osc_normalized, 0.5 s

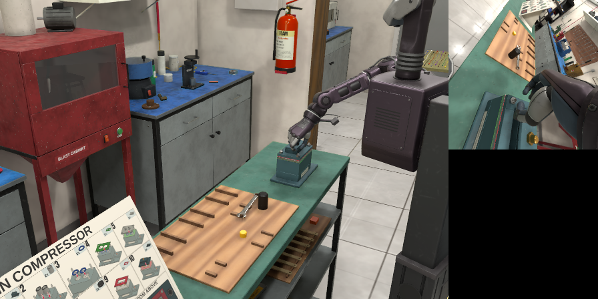R 462 -109 136, 18 -2 -98, 8 100 -1, 9, tips 14 24 90, 15 55 92, 5 36 62, -9 33 55, -18 32 50. Base. Camera -451 1106 775, 67 -63 -39, -68 -73 0

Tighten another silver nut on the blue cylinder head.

[0.000, -0.002, -0.019, -0.008, 0.002, 0.159, 0.78, 0.000, 0.000, 0.000, 0.000, 0.000, 0.000, 0.000, 0.000, 0.000, 0.000, 0.000, 0.000, 0.000, 0.000, 0.000, 0.000, 0.000, 0.000]
